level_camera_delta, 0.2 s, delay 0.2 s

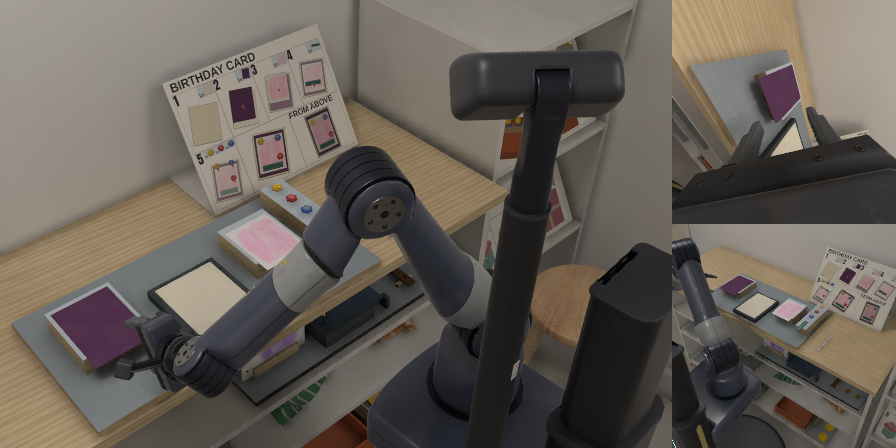R -307 1005 921, -58 49 65, -32 -87 37, 64. Base. Camera 1152, 0 64 77, 100 0 0

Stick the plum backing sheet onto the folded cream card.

R496511506505500504500 B500500500
